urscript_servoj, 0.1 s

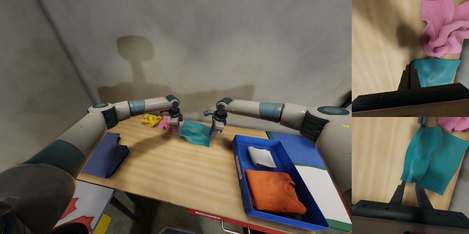R joints 86 26 -105 81 -88 69 -36, 681 -133 64, -1 9 -100, 100 0 -1, 35. L joints 75 24 -87 78 -97 76 -37, 687 82 53, 0 -18 -98, 100 0 0, 3. Torso joints 745. Base. Camera 141 14 678, 75 12 -65, 16 -99 0
servoj([1.5052, 0.4595, -1.8358, 1.4115, -1.5276, 1.1999, -0.6297]) # right
rq_move(186) # right
servoj([1.3049, 0.4111, -1.5209, 1.3552, -1.6932, 1.3187, -0.6427]) # left
rq_move(249) # left
set_torso([0.745])
set_base([0.000, 0.000, 0.0000])

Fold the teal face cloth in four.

servoj([1.5058, 0.4635, -1.8447, 1.4436, -1.5492, 1.1913, -0.6053]) # right
rq_move(192) # right
servoj([1.2986, 0.4241, -1.5143, 1.3697, -1.6901, 1.3068, -0.6445]) # left
rq_move(255) # left
set_base([0.000, 0.000, 0.0003])
